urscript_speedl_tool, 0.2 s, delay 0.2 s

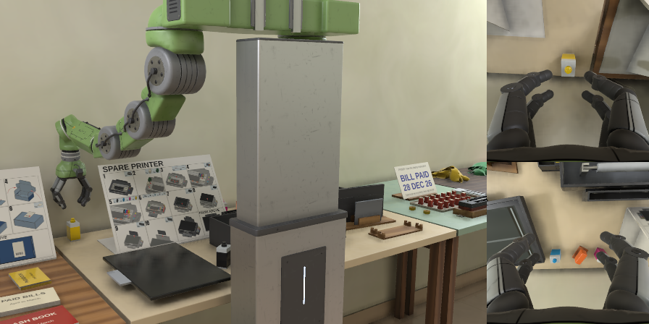R 121 349 1932, 0 100 0, -83 0 -56, 99, tips 19 -58 146, 18 58 146, -18 57 147, -18 -57 146. L -575 437 1709, -5 100 8, -81 0 -58, 48, tips 18 32 146, 18 -32 147, -18 -32 146, -18 32 146. Base. Camera 567, 0 17 99, 100 0 0

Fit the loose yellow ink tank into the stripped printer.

speedl(in_tool([0.000, 0.000, 0.000, 0.00, 0.00, 0.00]), a=5) # right
rq_move(55) # right
set_thumb([0.000, 0.000, 0.000]) # right
set_index([0.000, 0.000, 0.000]) # right
set_middle([0.000, 0.000, 0.000]) # right
set_ring([0.000, 0.000, 0.000]) # right
speedl(in_tool([0.000, -0.005, 0.009, 0.00, 0.00, 0.00]), a=5) # left
rq_move(157) # left
set_thumb([0.000, 0.000, 0.000]) # left
set_index([0.000, 0.000, 0.000]) # left
set_middle([0.000, 0.000, 0.000]) # left
set_ring([0.000, 0.000, 0.000]) # left
set_base([0.000, 0.000, 0.00])
